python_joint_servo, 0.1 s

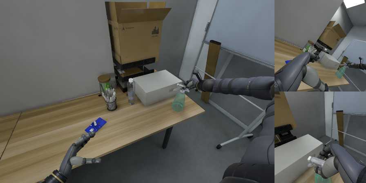R joints -66 108 29 72 -146 5 -45, 613 -618 221, 58 33 -74, 55 -84 5, 25, tips 15 26 124, 20 66 125, 4 65 125, -12 65 121, -27 66 109. L joints -12 20 -14 119 82 -31 10, 424 33 218, 7 -98 -21, -98 -2 -22, 96, tips 15 12 123, 21 -106 124, 4 -106 125, -13 -107 122, -28 -104 102. Torso joints 735. Camera 129 -35 709, 72 -32 -62, -41 -91 0
right.servo_j([-1.157, 1.881, 0.507, 1.259, -2.553, 0.091, -0.787])
right.gripper.move(0.025)
right.move_thumb(0.015, 0.026, 0.124)
right.move_index(0.020, 0.066, 0.125)
right.move_middle(0.004, 0.065, 0.125)
right.move_ring(-0.012, 0.065, 0.121)
right.move_little(-0.027, 0.066, 0.109)
left.servo_j([-0.206, 0.354, -0.247, 2.085, 1.423, -0.541, 0.176])
left.gripper.move(0.096)
left.move_thumb(0.015, 0.012, 0.123)
left.move_index(0.021, -0.106, 0.124)
left.move_middle(0.004, -0.106, 0.125)
left.move_ring(-0.013, -0.107, 0.122)
left.move_little(-0.028, -0.104, 0.102)
torso.move(0.735)

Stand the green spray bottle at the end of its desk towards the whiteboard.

right.gripper.move(0.041)
right.move_thumb(0.015, 0.018, 0.124)
right.move_index(0.020, 0.075, 0.125)
right.move_middle(0.004, 0.074, 0.125)
right.move_ring(-0.012, 0.075, 0.121)
right.move_little(-0.027, 0.077, 0.109)
